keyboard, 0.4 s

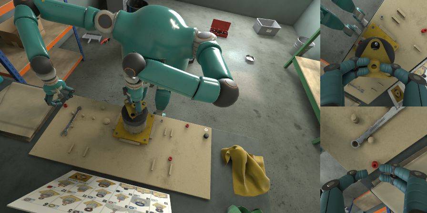R -408 712 501, 0 100 0, -73 0 -68, 22, tips 0 -20 129, 12 19 131, -12 19 131. L -41 574 405, 0 100 5, 40 5 -91, 20, tips 0 21 129, 12 -15 131, -12 -16 131. Base. Camera 766, 10 81 58, 99 -12 0

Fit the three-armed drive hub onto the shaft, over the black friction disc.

L> f8 x15
